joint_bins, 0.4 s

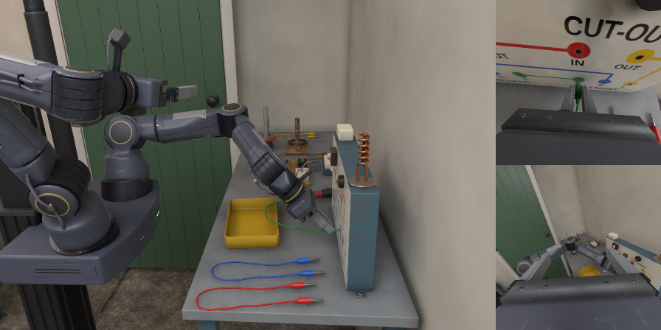R joints -7 -17 -28 109 56 87 86, 328 -204 486, 32 94 -13, 94 -33 -12, 110. L joints 6 84 59 75 54 -67 79, 666 -41 81, 68 -1 -73, -1 -100 0, 13. Torso joints 542. Base. Camera 573 -1003 625, -11 93 -36, 99 9 -5

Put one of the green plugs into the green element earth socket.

128 128 128 128 128 128 128 255 124 131 126 116 125 133 125 1 128 128 128 128
